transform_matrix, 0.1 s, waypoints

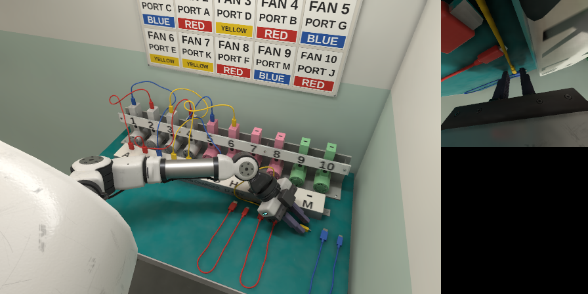R 693 -267 22, -4 -76 -64, 98 -17 15, 23. Base. Camera 186 -261 691, 69 31 -65, 40 -92 -1
matrix: 0.219 0.975 -0.035 0.693 0.623 -0.168 -0.764 -0.267 -0.751 0.146 -0.644 0.022; gripper: 0.023
base: 0.000 0.000 0.000

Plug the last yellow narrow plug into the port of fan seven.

matrix: 0.219 0.975 -0.035 0.693 0.623 -0.167 -0.764 -0.267 -0.751 0.146 -0.644 0.021; gripper: 0.000
